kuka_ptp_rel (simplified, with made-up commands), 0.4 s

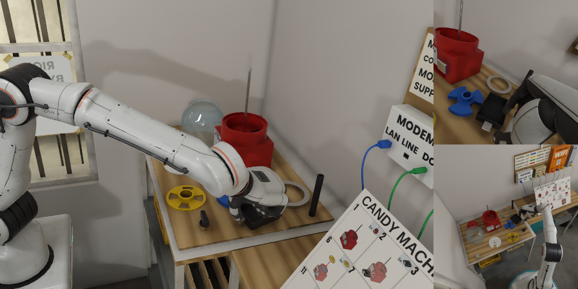R joints 32 15 93 29 69 -82, 642 -158 79, 3 28 -96, 96 25 11, 25, tips 21 34 176, 22 99 178, 9 62 105, -14 57 94, -30 55 84. Torso joints 315. Base. Camera 312 -829 701, 28 81 -51, 95 -30 5

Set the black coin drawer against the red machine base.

PTP_REL {A1 -1.17, A2 -1.08, A3 3.12, A4 1.57, A5 -2.17, A6 -0.54}
GRIP(24.3)
